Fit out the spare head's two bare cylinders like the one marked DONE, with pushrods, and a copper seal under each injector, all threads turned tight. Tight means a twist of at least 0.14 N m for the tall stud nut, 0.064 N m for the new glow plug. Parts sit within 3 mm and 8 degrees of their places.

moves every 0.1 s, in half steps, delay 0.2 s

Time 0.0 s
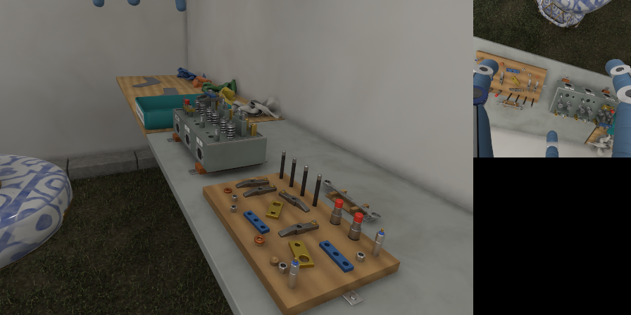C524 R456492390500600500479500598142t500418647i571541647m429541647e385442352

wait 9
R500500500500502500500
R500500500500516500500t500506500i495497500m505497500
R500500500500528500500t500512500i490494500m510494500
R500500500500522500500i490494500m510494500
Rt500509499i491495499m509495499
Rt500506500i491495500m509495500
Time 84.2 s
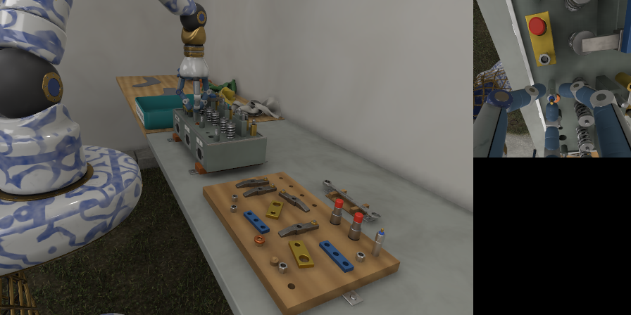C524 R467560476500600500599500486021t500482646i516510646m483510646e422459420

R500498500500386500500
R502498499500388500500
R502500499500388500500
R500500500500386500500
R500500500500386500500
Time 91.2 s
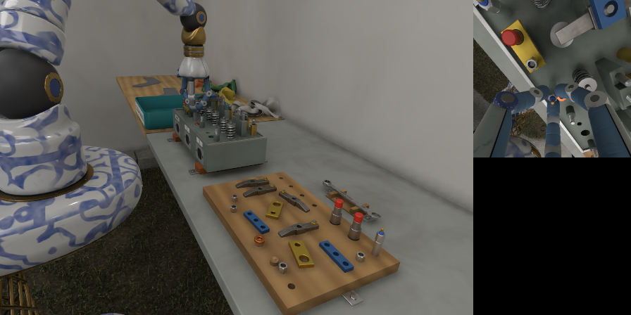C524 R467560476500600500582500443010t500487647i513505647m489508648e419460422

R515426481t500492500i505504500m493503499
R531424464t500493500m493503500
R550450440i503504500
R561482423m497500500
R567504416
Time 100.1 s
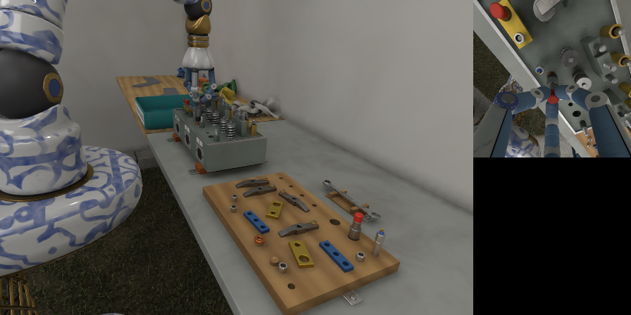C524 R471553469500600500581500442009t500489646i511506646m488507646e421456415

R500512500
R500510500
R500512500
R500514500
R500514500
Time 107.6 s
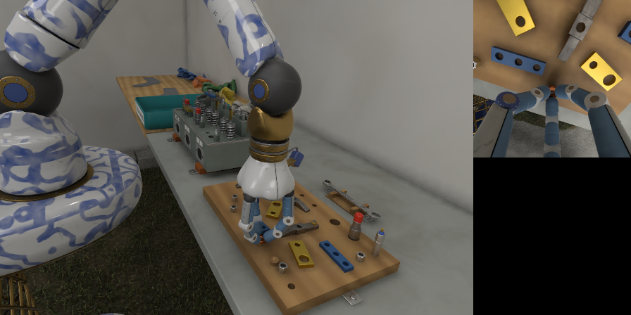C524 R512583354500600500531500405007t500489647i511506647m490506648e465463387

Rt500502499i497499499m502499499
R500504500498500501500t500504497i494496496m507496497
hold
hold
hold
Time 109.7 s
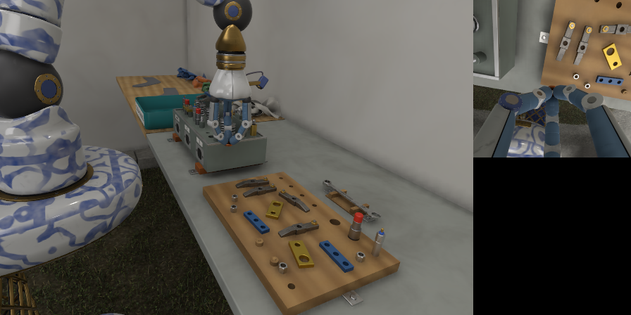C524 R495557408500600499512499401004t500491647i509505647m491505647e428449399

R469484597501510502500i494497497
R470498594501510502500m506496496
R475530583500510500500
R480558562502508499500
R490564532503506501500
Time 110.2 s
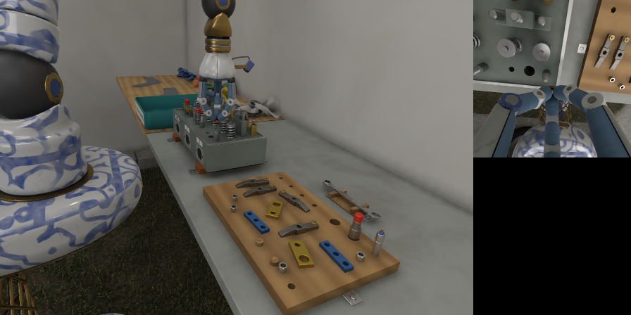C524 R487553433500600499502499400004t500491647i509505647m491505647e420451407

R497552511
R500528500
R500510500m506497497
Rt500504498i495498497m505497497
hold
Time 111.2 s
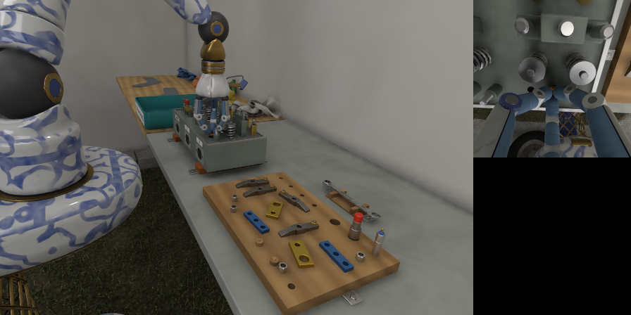C524 R484566442500600500498500400004t500491647i509505647m491506647e422457417

hold
R500502500
hold
hold
R500500500
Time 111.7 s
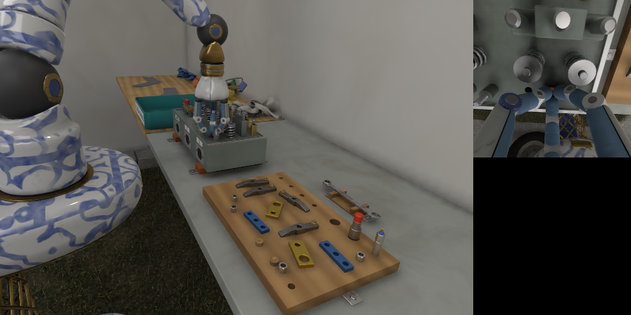C524 R484567441500600501498501400004t500491647i509505647m491506647e422457417

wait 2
R500500500500498500500t500500499i498499498m502499498
Rt500494499i504502499m496502499
R502498499t500489500i507505500m492504500
R500492500i508505501m492505501
R500472500500502500500
R503452496500498500500
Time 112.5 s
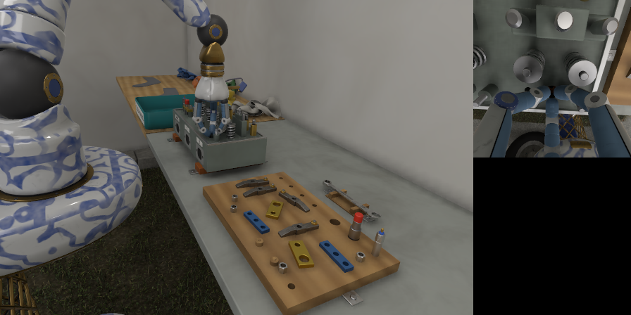C524 R484567441500600501499501400011t500486646i512506646m488507646e422457417

R517438480500482500500
R535438459500466500500
R552462439500446500500
R561490427500432500500
R569506424500426500500
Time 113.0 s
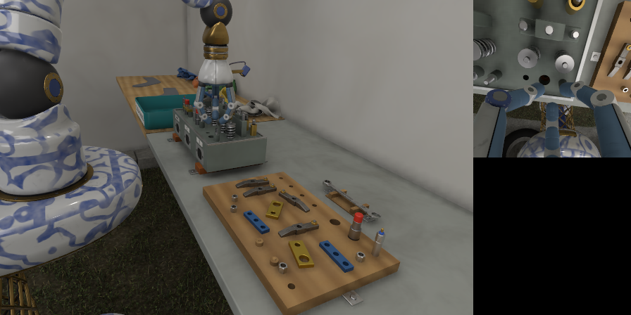C524 R487555437501600501511501401024t500480647i517510647m483510647e422452409

R569512421500424500500
R569516421499422498500
R568516422499422498500
R568514422499424498500e558516490
R568514422500424500500
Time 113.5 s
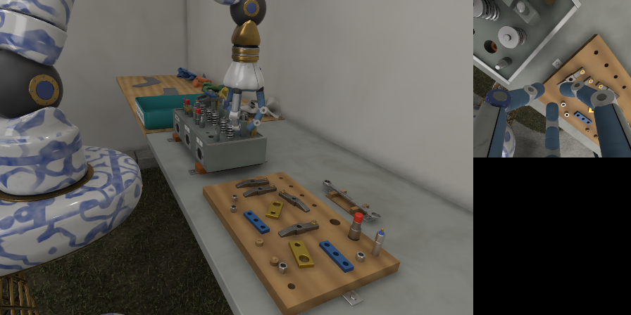C524 R505556417500600501570501428024t500480647i517510647m483510647e436453403

R568514422500422500500
R568516422499422498500
R568516422499422498500
R568514422499424498500
R568514422501424497500
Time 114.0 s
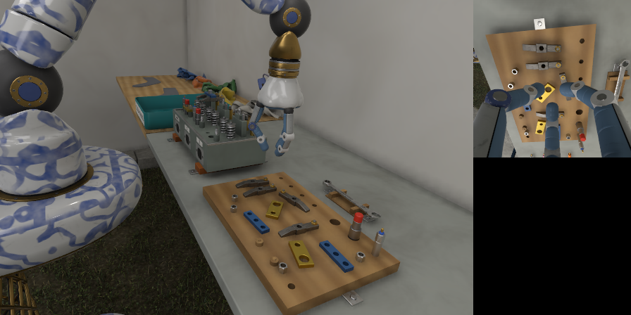C524 R523560397499600501600501490024t500480647i517510647m483510647e452458397

R568514422501424497500
R568516422499424498500
R568516422499422498500
R568514422501422497500
R567514420501424497500
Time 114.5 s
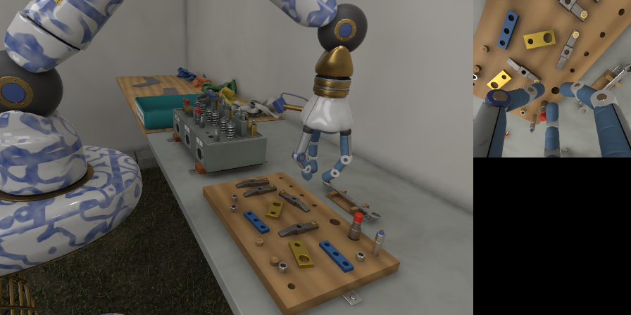C524 R541564376499600500583501556024t500480647i517510647m483510647e469466386

R566518423499426498500
R562522429499430498500e548564450
R548524446501446497500
R532524465501466497500
R514514484499484498500
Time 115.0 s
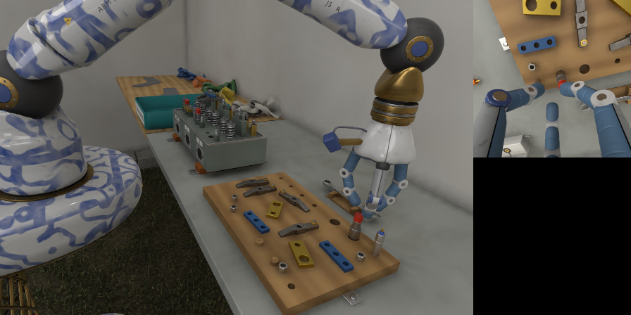C524 R559569355499600500528500596024t500480647i517510647m483510647e483480371

R505506497499494498500
R501500502
hold
hold
hold
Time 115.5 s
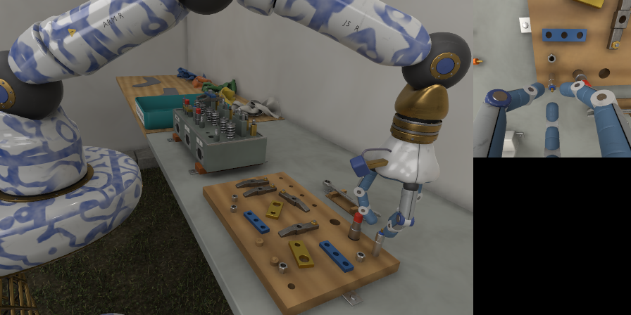C524 R563572351500600500512500599024t500480647i517510647m483510647e486486367

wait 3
R496514500
R493528499
R496528500
R500520500
R500512500
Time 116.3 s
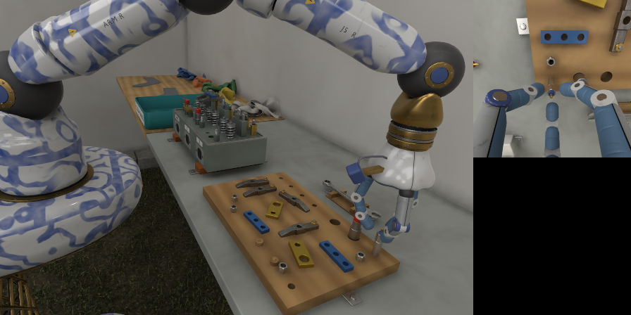C524 R562576351500600500513500599024t500480647i517510647m483510647e487486367

hold
R500500500
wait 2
Rt500503500i497498500m503498500
Rt500505500i495497500m505497500
R500500500t500505500
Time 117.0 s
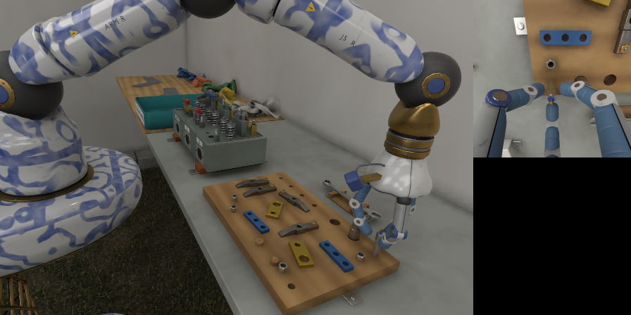C524 R562578351500600500513500599024t500480647i517510647m483510647e487487367

Rt500505500i495497500m505497500
Rt500505500i495497500m505497500
Rt500505500i495497500m505497500
Rt500501500i498499499m502498499
Rt500504497i493496496m507495495
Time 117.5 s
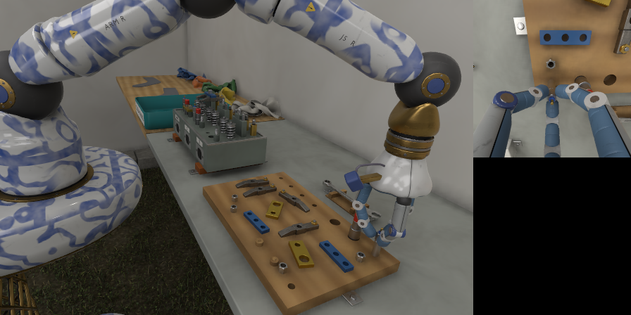C524 R562578351501600500513500599011t500487647i511507648m488507648e487487367

Rt500509495i488493493m513492492
Rt500512493i485492490m516491490
Ri486492491m515491491
Rt500508496i491495494m510493494
Ri491496495
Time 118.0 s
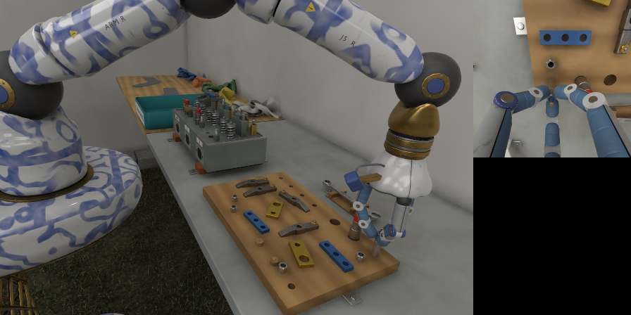C524 R562578351500600500513500599008t500487646i510505646m489507647e487487367

hold
Ri490496495
R500494500
R500470500
R498442501
R489416510500488500500
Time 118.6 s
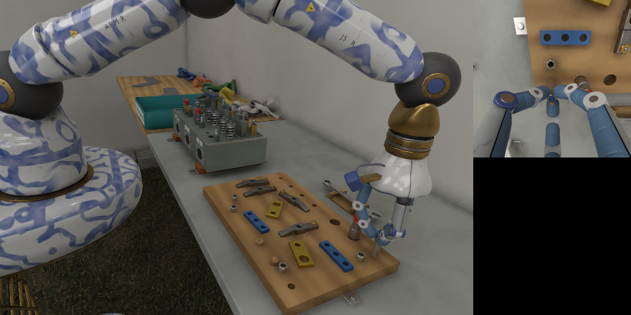C524 R562578351500600500513500599008t500488646i511505646m490507647e487487367

R481406524500474500500i489496495m510491494
R462414544500460500500t500509496i487496494m511490493
R446434562500452500500t500510495i486495492m512489491
R436458576499448503500i486494492m513489491
R432476583499448503500t500511495
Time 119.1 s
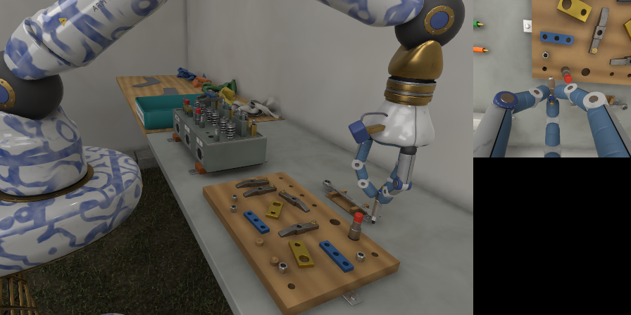C524 R558558356501600500496500600008t500488646i510505647m490507647e479475369

R430484586501446502500
R427486585501446502500i486495493e441452529
R429488584500448500500
R430488586501448502500
R429486584499448503500
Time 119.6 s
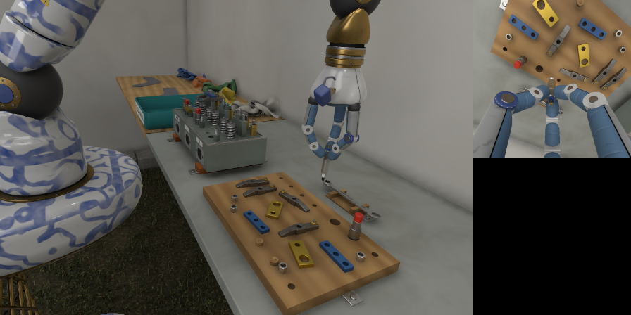C524 R540551377501600500450500586008t500488646i510505646m490507647e463460376

R429486584499446503500
R430488586501446502500
R431488583501448502500
R431486583500448500500
R430486586500448500500
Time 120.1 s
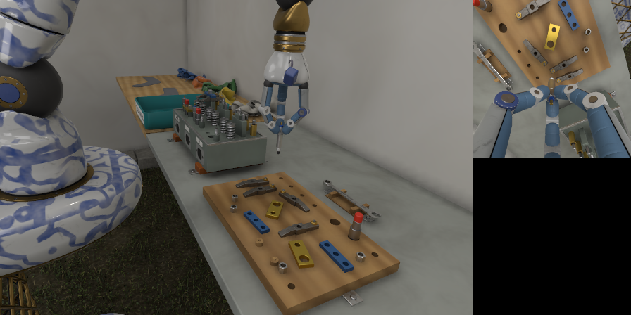C524 R521548399501600500415501552008t500488646i510505647m490507647e449451380

R430486586501448502500
R431488583501448502500
R431488583501448502500
R431488583501448502500
R432490585501448502500t500511494i486495492m512489492
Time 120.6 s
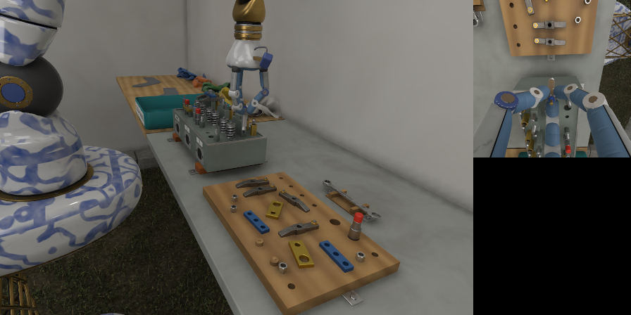C524 R503544422501600500400501507008t500488646i510505647m490507647e439448382

R432498583501448502500
R438522575500448500500
R447546563500454500500
R467554540501472502500
R485548519
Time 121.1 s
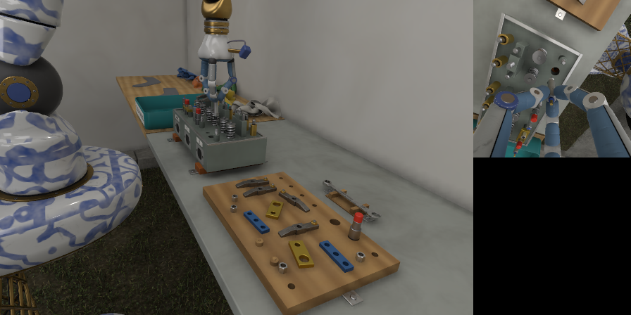C524 R485544444501600500408501460008t500488646i510505646m489507647e437448387

R496528505
R500510500
hold
hold
hold
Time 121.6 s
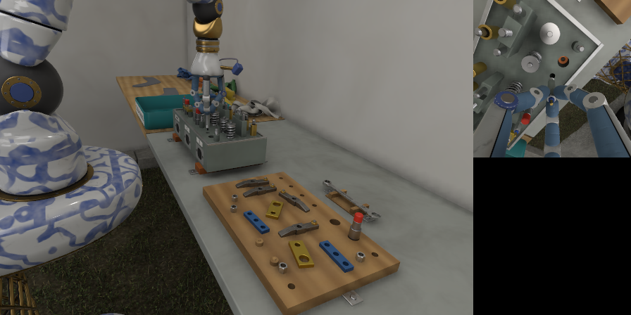C524 R480554449500600500414500449008t500488646i510505646m489507647e440450391

hold
R501506497502500499500
R500514496
R500516496
R500514500
R500510500
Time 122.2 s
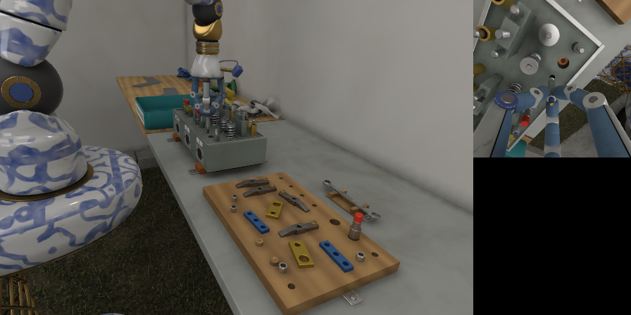C524 R480556449500600501414501449008t500488646i510505646m489507647e441450391

R500508500
Rm512488491
R501504502500502500500
R501502502500516500500
R502500499500536500500
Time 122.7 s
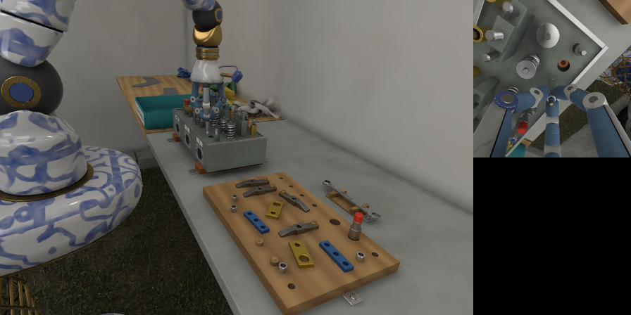C524 R480558449500600501414501449008t500488646i510505646m489506647e442451392

R500498500500568500500
R500498500500596500500m513491492
R500498500500610500500
R500498500500612500500
R502498499500612500500
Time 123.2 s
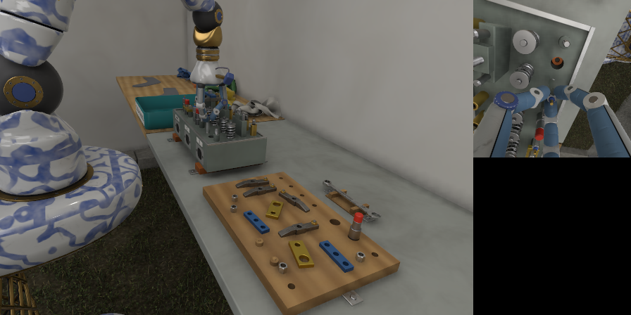C524 R480559449500600500400500493008t500488646i510506646m489504646e441451393

R502498499500612500500m513492492
R500498500500612500500e482500514
R502498499500612500500
R502498499500610500500
R502498499501612502500
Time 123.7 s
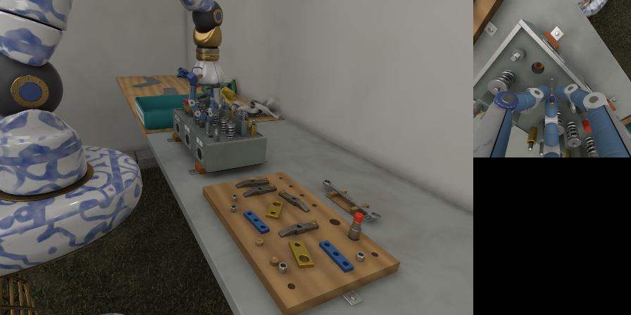C524 R480559449500600500442500581007t500489646i510506646m489505646e437451396

R502498499503612501500
R502498499500612500500
R502498499500612500500i485494492m513492493
R502498499500612500500
R502498499500610500500
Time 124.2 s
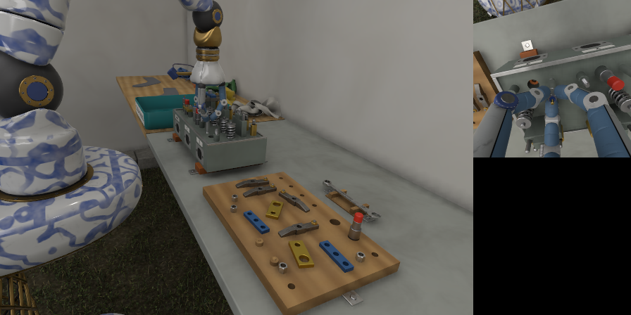C524 R480559449500600501539499592007t500489646i511506647m490505646e434451399

R502498499501610502500
R502498499501612502500
R500498500500612500500e481502516
R500498500500612500500
R502498499500612500500
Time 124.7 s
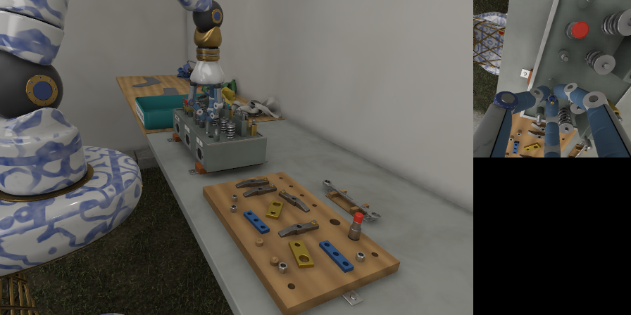C524 R480559449500600501599500516007t500488646i511505647m491506646e431451401

R502498499500612500500i484496492
R502498499500612500500
R502498499501612502500
R502498499501610502500
R502498499500612500500
